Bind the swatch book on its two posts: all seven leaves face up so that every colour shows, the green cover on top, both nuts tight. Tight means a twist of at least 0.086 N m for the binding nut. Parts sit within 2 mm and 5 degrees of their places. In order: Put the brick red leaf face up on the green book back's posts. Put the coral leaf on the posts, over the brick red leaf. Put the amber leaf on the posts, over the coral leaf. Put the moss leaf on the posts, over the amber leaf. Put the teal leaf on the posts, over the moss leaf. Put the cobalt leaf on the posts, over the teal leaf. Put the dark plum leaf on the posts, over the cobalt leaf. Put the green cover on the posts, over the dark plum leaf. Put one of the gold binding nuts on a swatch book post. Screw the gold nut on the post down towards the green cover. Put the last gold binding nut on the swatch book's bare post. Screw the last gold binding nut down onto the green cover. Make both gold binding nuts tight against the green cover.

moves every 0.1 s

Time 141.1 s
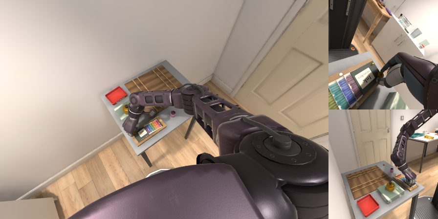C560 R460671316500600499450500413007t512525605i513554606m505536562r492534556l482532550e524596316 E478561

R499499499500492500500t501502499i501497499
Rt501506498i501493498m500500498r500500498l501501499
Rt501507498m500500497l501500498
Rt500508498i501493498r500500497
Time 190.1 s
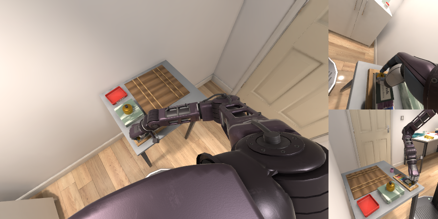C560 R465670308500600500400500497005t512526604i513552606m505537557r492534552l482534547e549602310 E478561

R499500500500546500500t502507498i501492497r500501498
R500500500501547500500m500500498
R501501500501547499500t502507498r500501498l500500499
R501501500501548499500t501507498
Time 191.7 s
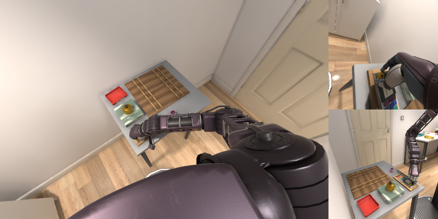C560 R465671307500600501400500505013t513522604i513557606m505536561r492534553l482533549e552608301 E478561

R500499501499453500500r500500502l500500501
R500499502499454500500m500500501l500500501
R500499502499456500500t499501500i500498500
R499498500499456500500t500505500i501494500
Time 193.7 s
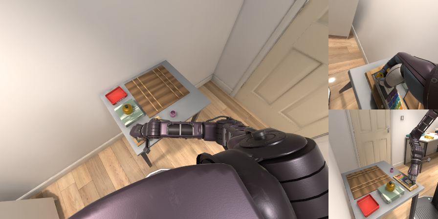C560 R465671308499600499407500537006t512526604i513551605m506537556r492534549l482534545e552613293 E478561

R500501500501547499500
R500500499501547499500
R500500499501535499500t501503499i500497499
R500500499501517499500t500499500i500501500e489506485
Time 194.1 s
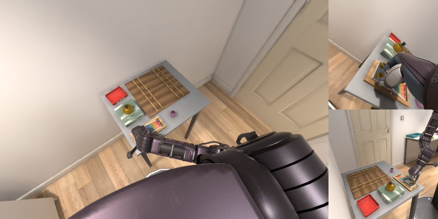C560 R465671308499600499449500586006t512526604i513552606m506537556r492534549l482534545e545623274 E478561

Rt500497500i500502500
Rt500495500i500504500
R500501500500488500500t500495500i500504500
R499501499500469500500t500498500
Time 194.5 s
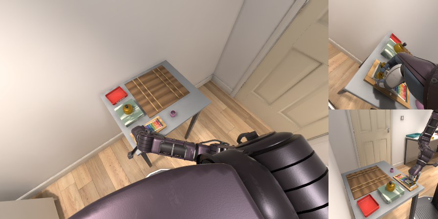C560 R465671308500600500439500580013t512521604i513556606m506537556r492534549l482534545e545623275 E478561

R499500500500457500500i500502500m500500502r500500502l500500501
R500500501500454500500t501500500m500500504r500499503l500498502
R500500500499453500500t501500500m500500505r500498503l501498503
R499500499499453500500m500500504r500499503l500498503
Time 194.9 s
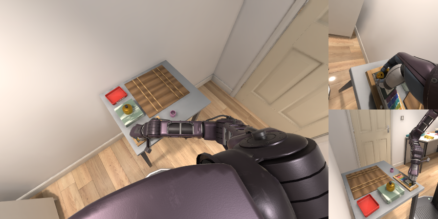C560 R465671308500600500403500524013t512521604i513557606m506536560r492533552l483532547e552613294 E478561

R499499500499454500500l500500501
R500499500499454500500m500500502l500500501
R500499502500453500500r500500501
R499499502500454500500t500501500i500498500r499501502l500501502
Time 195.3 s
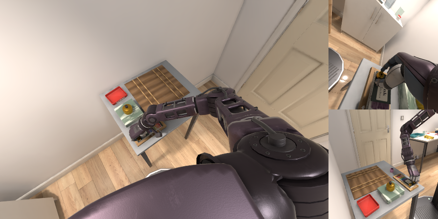C560 R466671308500600501410501457013t513521604i513557606m506536562r492533554l482532548e546598314 E478561

R499499500499454500500t500505500i500494500
R498498498499454500500
R498498499499466501500i500494500
R499499499499484500500t500504500i500499499
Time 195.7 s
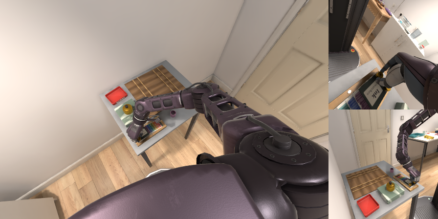C560 R466671308500600499446499416007t513525605i513553606m506536562r491534556l482533550e533596317 E478561

R500499499500496500500t500501500i501496499
Rt500506498i501491497m500500499r500500498l500500499
Rm500500497l501500498
R500501499501512499500t500507498r500500497
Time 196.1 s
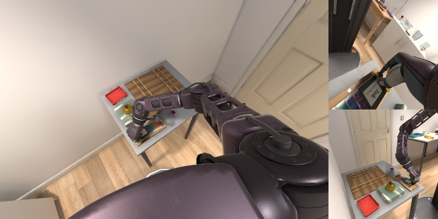C560 R465671308500600500445500416006t513525604i513551605m506537560r491534554l482533549e532596317 E478561

R500501499501530499500i501492498m500500497l501500498
R501500500501541500500m500500497r500500498l500500498e530498500
R501500499500545500500t502507498r500500498l500500498
R500500499500545500500m500500497r500500498l500500498e530514484
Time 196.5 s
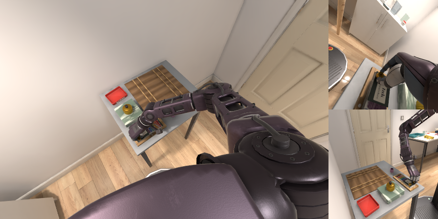C560 R466671308501600500408501462005t511526604i513552606m506537557r491534552l482533546e543595317 E478561

R499500498500545501500
R499500499500546501500r500501498l500501499
R499500499501546500500
R499500499501546500500
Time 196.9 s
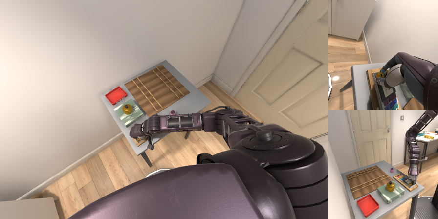C560 R465670308500600499404500527005t511526604i513551606m506537556r491534550l482534545e552608301 E478561

R500500500501548500500
R500500500501547500500
R500500499501547499500
R500500499501537499500t501503499i500496499
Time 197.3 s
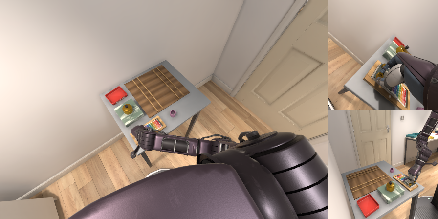C560 R465670308499600499442500581005t512526604i513551606m506537556r492535550l482534545e547621279 E478561

R500501499501519499500t499500500i500499500
Rt500498500i500502500
R500501499500502499500t500496500i500504500
R500500499500491500500t501495500
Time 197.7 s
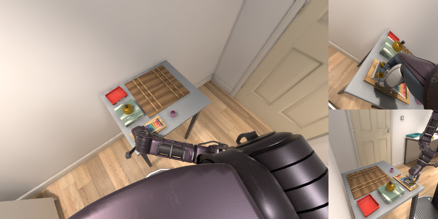C560 R465671308500600500449500586009t512523604i513554606m506537556r492535550l482534545e544623274 E478561

R500500500500471500500t500498500i500503500
R500500500500457500500i500503499m500500501r500500501l500500501
R499500500500453500500m500501503r500499502l501499502e519472553
R499500500499453500500t501500501m500500505r500498503l501499503
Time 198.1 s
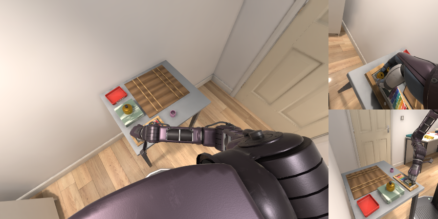C560 R465671308500600501409500542013t512522604i513557605m506537557r492534551l482533546e552616289 E478561

R499500500499453500500i500501500m499500505
R499499500499453500500t501499500r500500502l500499502
R500499501499454500500r500500502
R500499502499455500500m500500501l500500502
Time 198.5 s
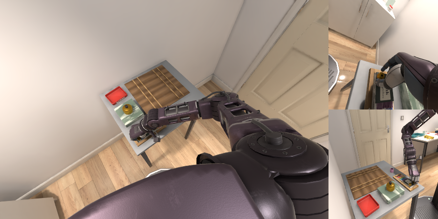C560 R465671307500600500402500483013t513521604i513558605m505537561r492533553l482532548e548600311 E478561

R499499502500456500500m500500501
R498499501500456500500t500504500i500496500r500501502
R499498499499454500500m500500501r500501501
R498498498499462501500
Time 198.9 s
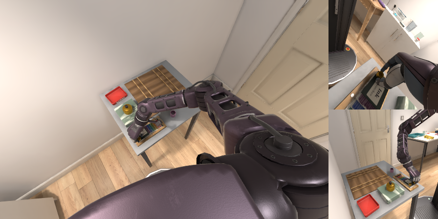C560 R466671308500600500438500421009t513524604i513555605m505536562r492534555l482533550e535594318 E478561

R498499498499480501500t500503500i500496500
Rt500503500i500496500
Rt500499500i500496500
Rt500501500i500499500
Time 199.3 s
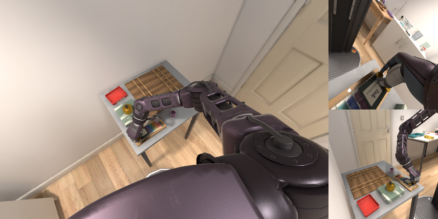C560 R465671308499600499447499415008t513524605i513553606m505536562r492534555l482533550e531595318 E478561

R500500499501509499500t500504499i500496499m500500498r500500499l500500499
R500500499501526499500m500500497r500500498l500500498
R501501500501540500500t501506499i501495499
R501501499500545500500i501495499m500500497r500500498l501500498
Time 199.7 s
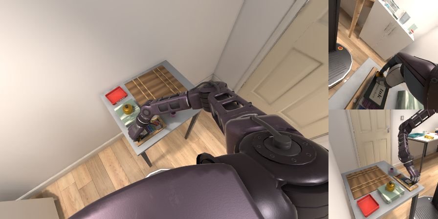C560 R466671308501600500417501445005t512527604i513553606m505537560r492534553l482533548e539595318 E478561

R500500498500545500500t502505499i501494498m500500497r500500498l501501498e531513485
R499500498500545501500t502505499i501492498r500500498
R499499499500545501500t502507499m500500498r500500498l500500498
R499499499501545500500t502507498m500500498r500500498l500500498
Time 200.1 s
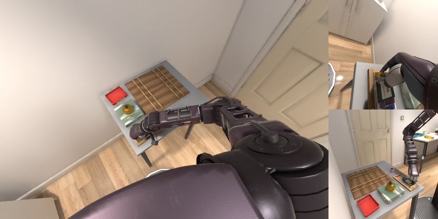C560 R465671308500600499400500507005t512526605i513551605m505537557r492534551l482533546e550603307 E478561

R499500499501547500500r500501498
R500500500501548500500
R501500500501547500500
R500500500501547499500
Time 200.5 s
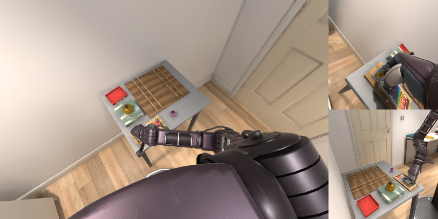C560 R465671308499600499428500569005t512527604i513552606m505537556r492534550l482534545e551618286 E478561

R500500499501540499500t501504499i500496499
R500500499501523499500t500501500i500499500
Rt500498500i500502500
R500500500501502500500t500496500i500503500
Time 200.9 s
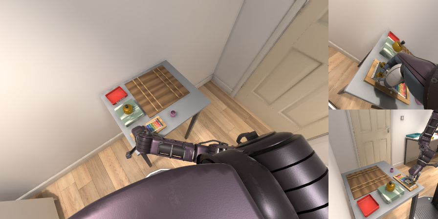C560 R466671308500600500450500587007t512525604i513553606m505537556r492535550l482534545e544623275 E478561

R500500500500494500500t500495500i500504500
R499500499500475499500t500497500e516489527
R499500500500459500500i500503500m500500502r500500502l500500501
R500501501500454500500r500499502l500499503
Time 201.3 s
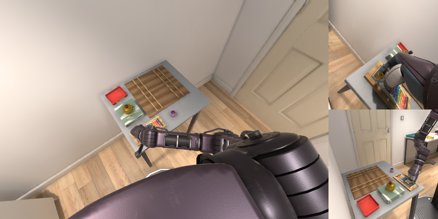C560 R465671308500600500425500566012t512522604i513557606m505537556r492534550l482534545e550619284 E478561

R500500500499453500500t501499500m500500505r500498503
R499500499499453500500m500500505r500499503l500500503
R499499499499454500500m500500502r500500502l500500502
R500499500499455500500i499500499m500500502
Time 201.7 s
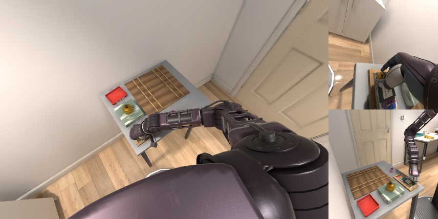C560 R465671307500600500400500504013t513521604i513558606m505536561r492533553l482533548e551605305 E478561

R500499502499456500500r500500501l500500501
R500500503500457500500m500500502r500500501
R499499501500456500500t500505500i500496500r500500502
R498498499499455500500l501500501
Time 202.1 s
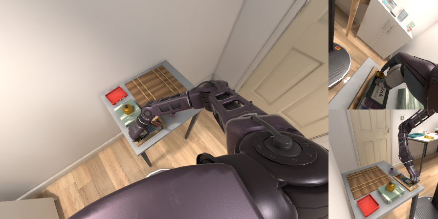C560 R466671308501600500424501435011t513523604i513556605m505536562r492533555l482533549e540594318 E478561

R498498499499459501500
R499499499499475501500t500504500i500496500
R499499499500490500500t500504500i500496500
Rt500499500i500499500
